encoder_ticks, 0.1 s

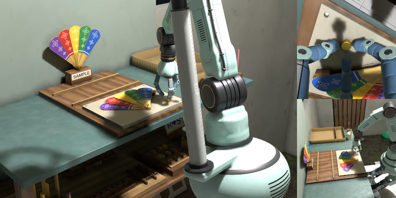R joints 18 5 126 5 38 -110, 326 -114 71, 0 -1 -100, 4 100 -1, 29, tips 0 -23 147, 19 11 147, -19 11 146. Torso joints 154. Base. Camera -823 1080 773, 67 -63 -40, -69 -73 -1
2257,2103,3484,2107,2481,799,29,0,-23,147,19,11,147,-19,11,146,154,0,0,2048

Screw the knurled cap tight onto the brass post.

2257,2111,3486,2108,2472,798,29,0,-22,147,19,11,147,-20,11,147,154,0,0,2048
